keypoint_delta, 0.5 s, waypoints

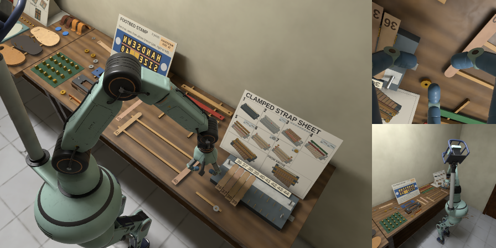R 78 1036 581, 1 100 0, -74 1 67, 47, tips 0 -32 132, 27 16 133, -27 16 132. Base. Camera 1954, 0 79 61, 100 0 0

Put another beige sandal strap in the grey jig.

R422545533502499498498499507i501500500m500500500
